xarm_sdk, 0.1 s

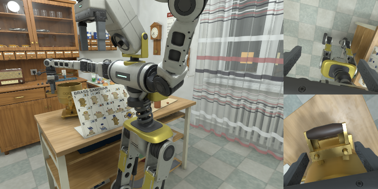R 258 -741 216, 1 0 -100, -32 -95 0, 90. L 307 148 528, 0 0 -100, 0 -100 0, 110. Base. Camera 524 643 524, -61 -75 -27, -77 63 -1
right.set_servo_cartesian([258.5, -740.7, 215.8, -180.0, -0.5, -18.8])
right.set_gripper_position(694)
left.set_servo_cartesian([307.4, 147.5, 528.0, -180.0, 0.0, 0.0])
left.set_gripper_position(850)
base.move(0.0, 0.0, 0.0)

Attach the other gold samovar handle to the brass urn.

right.set_servo_cartesian([259.7, -740.0, 232.8, -180.0, -0.5, -18.3])
left.set_servo_cartesian([307.4, 147.6, 528.0, -180.0, 0.0, 0.0])
